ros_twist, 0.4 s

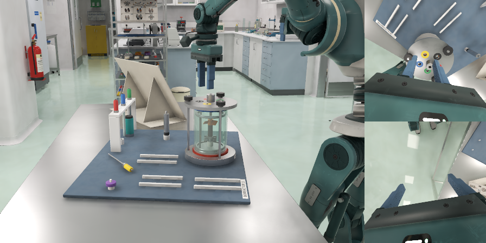R 407 -88 378, 0 0 -100, 0 100 0, 110. L 212 484 267, 0 0 -100, 100 -5 0, 41. Base. Camera -744 1142 474, 83 -49 -27, -51 -86 0

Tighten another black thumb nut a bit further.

right_twist: {linear: {x: 0.000, y: 0.000, z: 0.000}, angular: {x: 0.00, y: 0.00, z: 0.00}}
right_gripper: {position: 0.110}
left_twist: {linear: {x: 0.136, y: 0.055, z: -0.052}, angular: {x: 0.00, y: 0.00, z: 0.00}}
left_gripper: {position: 0.041}
cmd_vel: {linear: {x: 0.000, y: 0.000}, angular: {z: 0.000}}
